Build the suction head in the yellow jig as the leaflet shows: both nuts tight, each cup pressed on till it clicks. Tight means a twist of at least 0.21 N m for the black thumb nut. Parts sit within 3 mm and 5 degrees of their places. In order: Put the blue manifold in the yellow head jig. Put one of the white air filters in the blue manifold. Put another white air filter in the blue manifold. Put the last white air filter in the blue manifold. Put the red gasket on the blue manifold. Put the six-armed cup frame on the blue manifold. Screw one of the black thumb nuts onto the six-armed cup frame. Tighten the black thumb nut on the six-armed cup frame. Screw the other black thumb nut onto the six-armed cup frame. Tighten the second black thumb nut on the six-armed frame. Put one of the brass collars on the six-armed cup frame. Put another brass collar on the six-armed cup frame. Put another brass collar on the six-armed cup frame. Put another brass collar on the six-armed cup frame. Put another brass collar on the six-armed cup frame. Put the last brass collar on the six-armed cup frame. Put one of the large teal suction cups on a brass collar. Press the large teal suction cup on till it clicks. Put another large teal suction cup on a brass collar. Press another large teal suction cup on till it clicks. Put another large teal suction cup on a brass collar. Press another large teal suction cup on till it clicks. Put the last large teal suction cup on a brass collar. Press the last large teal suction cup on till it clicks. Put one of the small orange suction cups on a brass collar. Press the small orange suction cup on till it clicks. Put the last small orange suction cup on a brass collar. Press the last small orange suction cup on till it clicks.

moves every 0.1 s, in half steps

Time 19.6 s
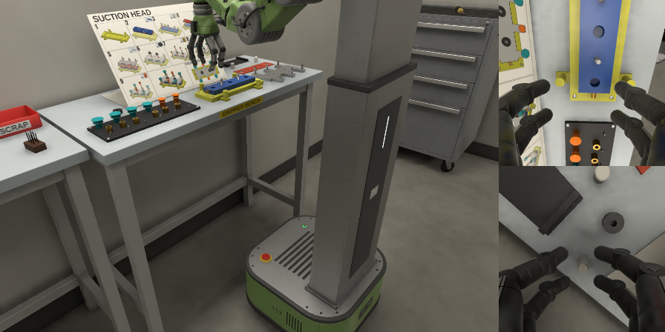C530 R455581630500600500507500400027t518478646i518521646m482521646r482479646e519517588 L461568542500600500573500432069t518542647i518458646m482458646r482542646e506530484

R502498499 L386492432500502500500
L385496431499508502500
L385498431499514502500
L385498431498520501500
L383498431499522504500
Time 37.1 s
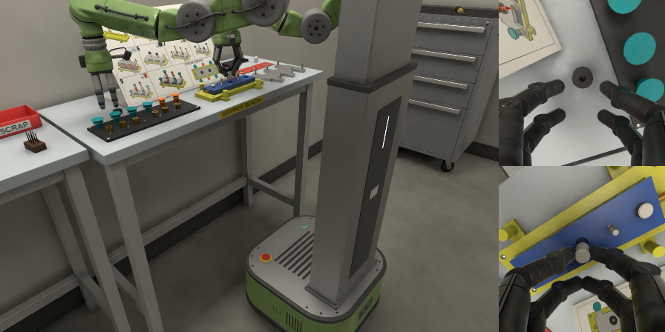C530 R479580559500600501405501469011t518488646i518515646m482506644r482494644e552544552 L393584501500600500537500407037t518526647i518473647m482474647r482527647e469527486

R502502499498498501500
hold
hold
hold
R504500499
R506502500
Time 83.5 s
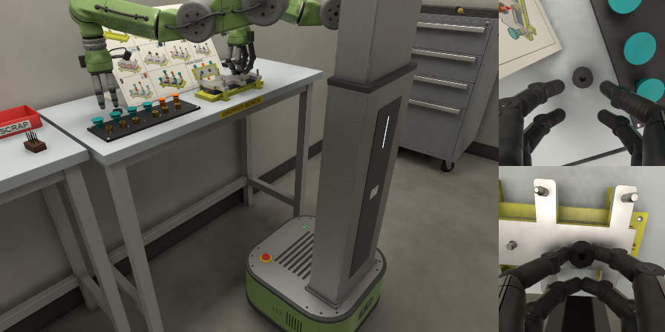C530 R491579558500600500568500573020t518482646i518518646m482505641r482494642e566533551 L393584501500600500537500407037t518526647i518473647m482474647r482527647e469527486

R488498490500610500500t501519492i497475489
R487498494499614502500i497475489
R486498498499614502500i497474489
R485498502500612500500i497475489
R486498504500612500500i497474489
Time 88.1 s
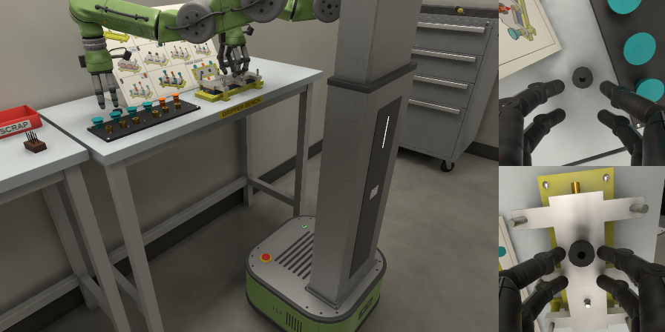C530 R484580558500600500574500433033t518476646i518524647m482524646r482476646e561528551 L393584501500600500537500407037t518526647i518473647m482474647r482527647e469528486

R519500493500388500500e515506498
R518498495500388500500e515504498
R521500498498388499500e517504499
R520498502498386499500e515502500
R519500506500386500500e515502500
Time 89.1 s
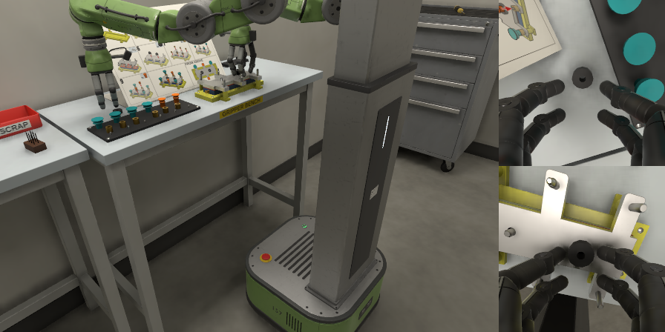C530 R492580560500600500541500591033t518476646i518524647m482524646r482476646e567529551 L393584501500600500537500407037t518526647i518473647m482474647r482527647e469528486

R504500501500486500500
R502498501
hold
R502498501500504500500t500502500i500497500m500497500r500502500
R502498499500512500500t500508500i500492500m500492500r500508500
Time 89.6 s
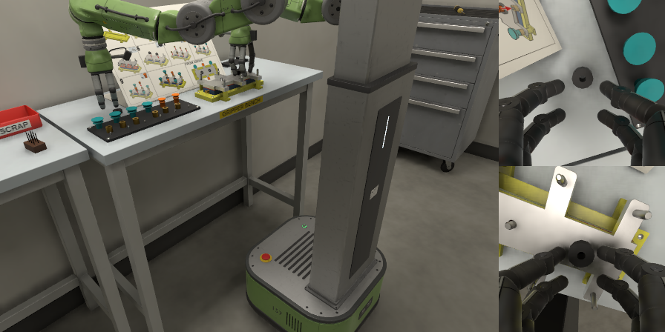C530 R492580560500600500536500593032t518476646i518524647m482524646r482476646e567529551 L393584501500600500537500407037t518526647i518473647m482474647r482527647e469529486

R501498496500524500500t500511500i500489500m500488500r500511500
R498498491500550500500t500504499i500494498m500494498r500506498
R496500491500576500500t500508496i500486494m500488495r500512495
R493500490500598500500t500514493i500477489m500483491r500518491
R488498490500612500500t500516493i500477490m500483492r500517492
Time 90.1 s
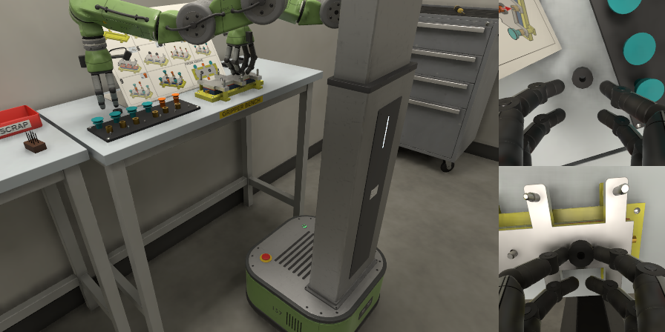C530 R491580558500600500572500570021t518481646i518518646m482511644r482489643e566532551 L393584501500600500537500407037t518526647i518473647m482474647r482527647e469529486

R485498494502618501500t500518494i500476490m500487495r500513495
R484498497502620501500
R484498499499620502500
R484498504499618502500t501517493i500475489
R487498509500618500500
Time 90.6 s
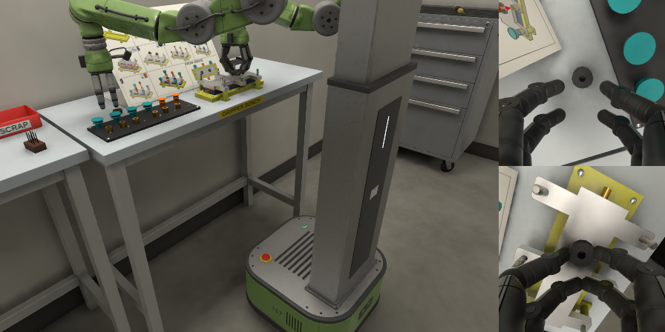C530 R486580557500600500592500461020t518482646i518518646m482506642r482494642e560538551 L393584501500600500537500407037t518526647i518473647m482474647r482527647e469529486

R488498511500618500500
R492498514500620500500e484508504
R495498517500618500500e488498505
R499500518500618500500e493498504
R503500518500618500500e494500505
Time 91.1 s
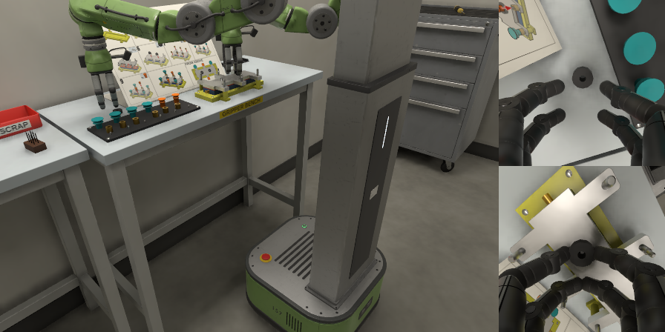C530 R483580561500600500510500400020t519482646i518518646m482506642r482494642e556540552 L393584501500600500537500407037t518526647i518473647m482474647r482527647e469529486

R507498519500620500500e499498504
R510498517500620500500e501498502
R515500515500618500500e505500504
R518498511500618500500e508502502
R518498509500620500500e510500501
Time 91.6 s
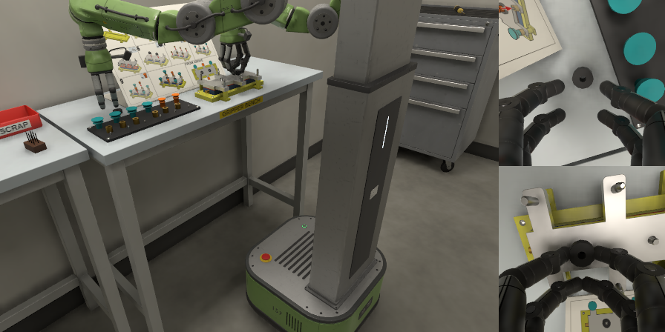C530 R485580565500600500424500436020t519482646i518518646m482506642r482494642e558540553 L393584501500600500537500407037t518526647i518473647m482474647r482527647e469529486

R519498506500620500500e513498499
R520498502500618500500e517496499 Le498500501
R520500497500614500500e516498496
R518498495500596500500e511500497
R512498495500570500500e507504498
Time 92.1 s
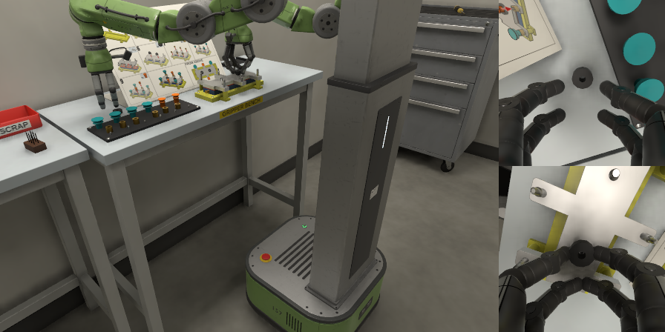C530 R489580566500600500409500541020t519482646i518518646m482506642r482494642e562540553 L393584501500600500537500407037t518526647i518473647m482474647r482527647e469529486

R507500498500538500500e501504498
R504498499e500504500 Le500494500
Re500498500 Le500494500
hold
hold
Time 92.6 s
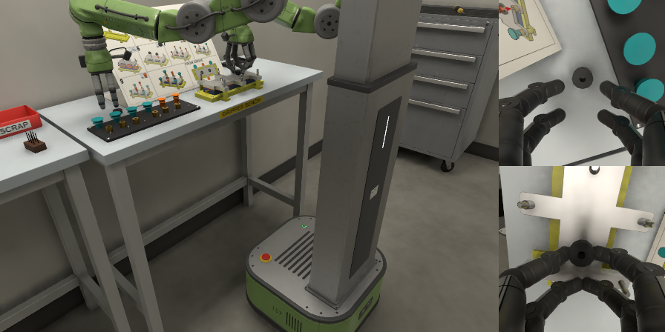C530 R490580565501600500417500555020t519482646i518518646m482506642r482494642e562540553 L393584501500600500537500407037t518526647i518473647m482474647r482527647e469528486

R502498501500496500500t500513495i500481493m500492496r500508496
R500498500500488500500t500504499i500493498m500497499r500503499
R498500501499468502500t500499500i500501500m500501500r500499500
R495500503499446502500t500499500i500501500m500501500r500499500
R491500504500420500500t500499500i500502500m500502500r500498500
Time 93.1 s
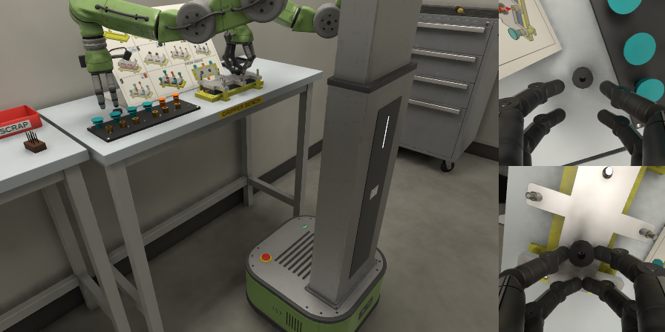C530 R489580566500600500407500536024t519480647i518520647m482507643r482493643e562539553 L393584501500600500537500407037t518526647i518473647m482474647r482527647e469528486

R487498502500398500500t500498500i500502500m500502500r500498500
R485498500500388500500t500495499i500505499m500508501r500492501
R487498496500388500500t500494499m500512502r500488502
R488500492500388500500t500497500i500503500m500513503r500487503
R488498490499388502500i500500501m500510503
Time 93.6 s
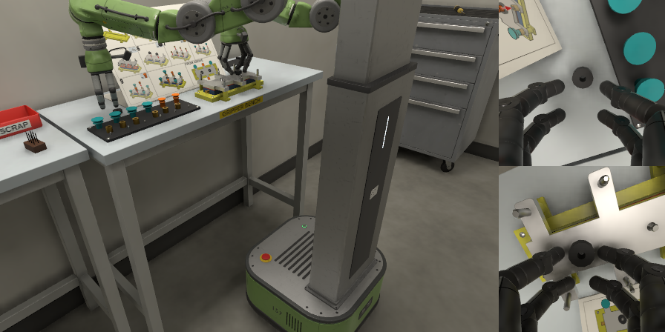C530 R485580565501600500418501443035t519474646i518525646m482518644r482482644e559534553 L393584501500600500537500407037t518526647i518473647m482474647r482527647e469528486

R491498487499388502500t500501500r500494502
R494498484499388502500i500499500m500503501
R499500483500388500500r500498501
R501500484500388500500m500501500
R505498483500388500500m500501500
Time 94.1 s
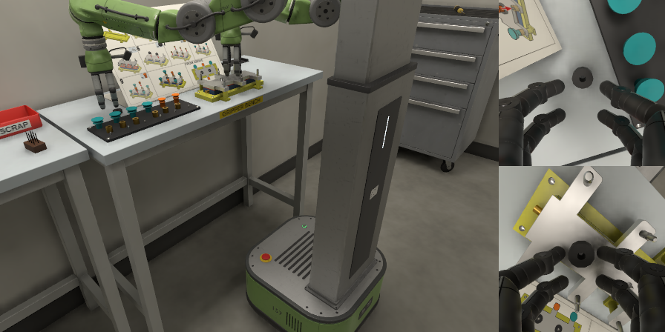C530 R483580561500600500505500400033t519475646i518524647m482524646r482476647e558530552 L393584501500600500537500407037t518526647i518473647m482474647r482527647e469528486

R507498483499388502500
R511498484499386502500
R514498487500388500500
R517498490500388500500e513500498
R519500493500388500500e513508498
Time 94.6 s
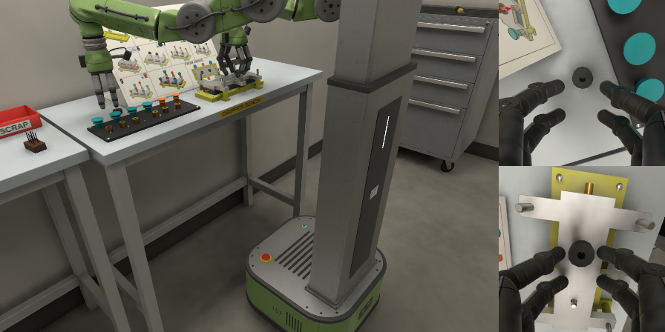C530 R485580558500600500588500452033t519475646i518524647m482524646r482476647e562528551 L393584501500600500537500407037t518526647i518473647m482474647r482527647e469528486

R520500495500388500500e515508498
R519498499500388500500e515502498
R520500502500388500500e515502500
R519498507500386500500e513502499
R518500509500386500500e512502501
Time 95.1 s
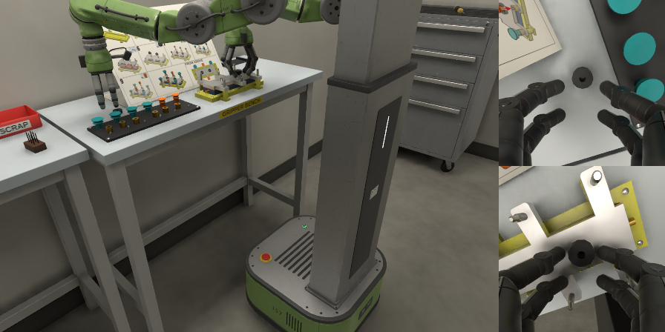C530 R490580558500600500587500550033t519475646i518524647m482524646r482476647e566529551 L393584501500600500537500407037t518526647i518473647m482474647r482527647e469529486

R515498513500388500500e508502500
R513500514500388500500e506502502
R508500515500392500500e501502502
R506500514500410500500e499504502 Le500492500
R505498512500434500500
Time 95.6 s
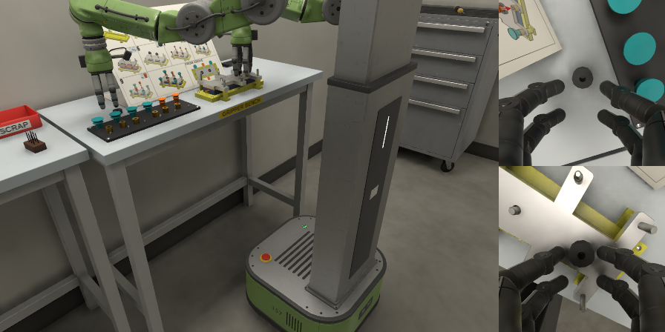C530 R492580561500600500509500600033t519475646i518524647m482524646r482476647e568530551 L393584501500600500537500407037t518526647i518473647m482474647r482527647e469528486

R503498505500464500500
hold
R502498501500498500500
R502498501
hold
R502500499500502500500t500502500i500497500m500497500r500503500
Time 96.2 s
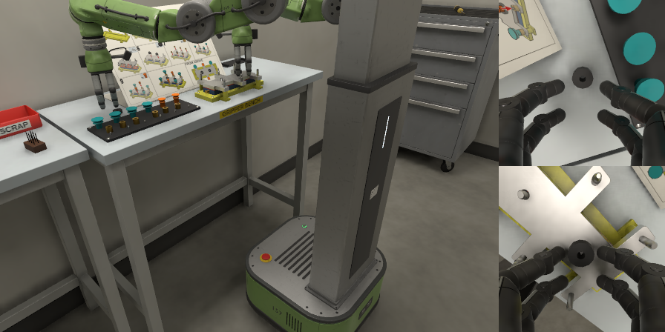C530 R492580562500600500493500600033t519475646i518524647m482524646r482476647e567529551 L393584501500600500537500407037t518526647i518473647m482474647r482527647e469528486

R503498497500512500500t500508500i500492500m500492500r500509500
R504498495500526500500t500511500i500489500m500489500r500511500
R502498492499550502500t500501500i500498499m500498499r500503499
R499500489499576502500t500505497i500489495m500492496r500508496
R498500487500600500500t500512494i500480490m500485492r500515492
